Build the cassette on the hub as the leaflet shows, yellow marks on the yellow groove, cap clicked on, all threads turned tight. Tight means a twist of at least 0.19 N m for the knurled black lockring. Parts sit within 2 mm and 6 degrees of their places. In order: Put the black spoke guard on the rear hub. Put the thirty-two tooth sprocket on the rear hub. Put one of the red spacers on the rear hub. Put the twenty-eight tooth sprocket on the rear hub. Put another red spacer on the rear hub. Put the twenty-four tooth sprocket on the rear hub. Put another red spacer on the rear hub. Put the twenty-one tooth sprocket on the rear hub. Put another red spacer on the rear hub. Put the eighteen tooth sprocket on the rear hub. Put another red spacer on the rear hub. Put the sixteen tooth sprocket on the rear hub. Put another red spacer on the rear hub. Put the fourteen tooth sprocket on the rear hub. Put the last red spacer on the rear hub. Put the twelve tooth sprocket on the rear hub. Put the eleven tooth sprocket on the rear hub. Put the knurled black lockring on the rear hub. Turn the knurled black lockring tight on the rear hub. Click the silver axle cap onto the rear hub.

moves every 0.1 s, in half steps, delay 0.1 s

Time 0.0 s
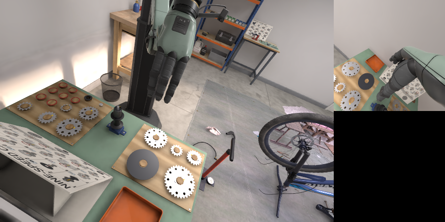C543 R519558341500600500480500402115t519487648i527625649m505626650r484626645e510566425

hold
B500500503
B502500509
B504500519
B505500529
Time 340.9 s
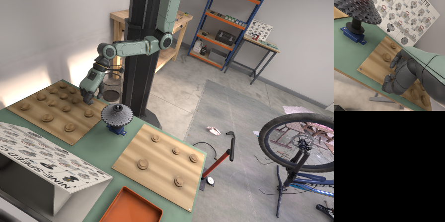C543 R442652404500600500461500408017t523531629i523582631m508552590r487548580e516582487

R481500503
hold
hold
hold
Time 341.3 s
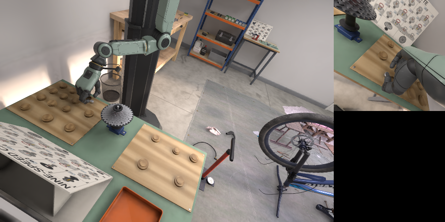C543 R440652405500600500461500408017t523531629i523582631m508552590r487548580e514583486

hold
R499514502
R497526503499498502500
R495526503
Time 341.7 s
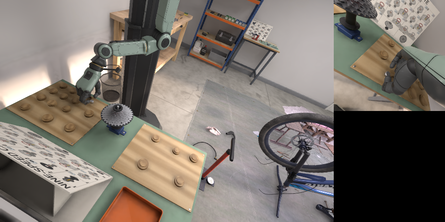C543 R439655405500600500461500408017t523531629i523582631m508552590r487548580e514583486

R498518501
R499510502
hold
R502500501
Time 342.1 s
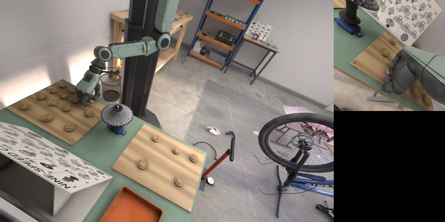C543 R439658405499600500462500408017t523531629i523582631m508552590r487548580e514583486

hold
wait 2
Rt499503500i500496500
Rt500505500i501495500
Ri501495500
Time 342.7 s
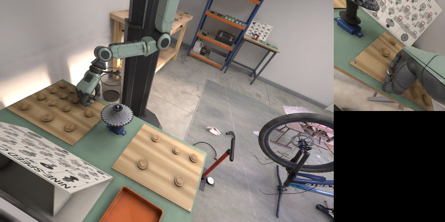C543 R439658405499600500462500408015t522532629i523580631m508552590r487548580e514583486

Rt500503500i501495500
Ri501495500
Rt499501500i500495500
Rt500502500i500495500
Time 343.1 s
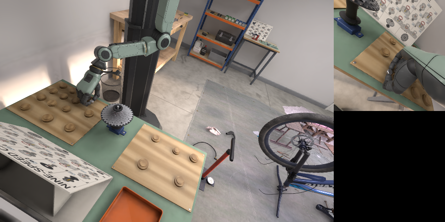C543 R439658405499600500462500408008t522536629i524575631m508552590r487548580e514583486

Rt500503500i500495500
Rt500500499i500499499
Rt501503498i501497498m500500498r500501498
Rt501506497i501494496m500499496r500500496
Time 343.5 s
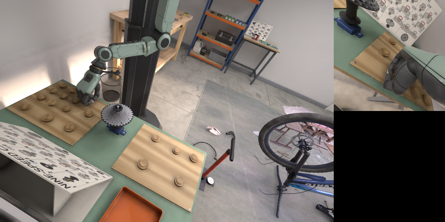C543 R439658405499600500462500408007t522536629i524571631m508552590r487548580e514583486

Rt501507497
Rt500507498i501493497m500500496r500500496
Rm500500496r500500497
Rm500500496r500500497
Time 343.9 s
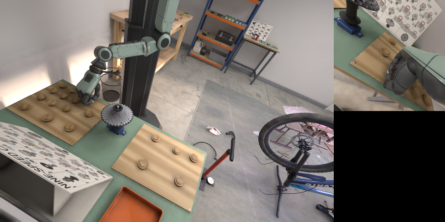C543 R439658405499600500462500408004t522538628i524571630m508552585r487548575e514583486

Rm500500496r500501497
hold
Rt501507497m500500496r500501497
hold
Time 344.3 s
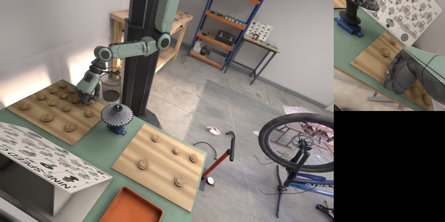C543 R439658405499600500462500408005t522538628i524571630m508552581r487549571e514583486

R500494500m500501497r500501497
R500484500
R500476500
R500472500m500502499r500502499
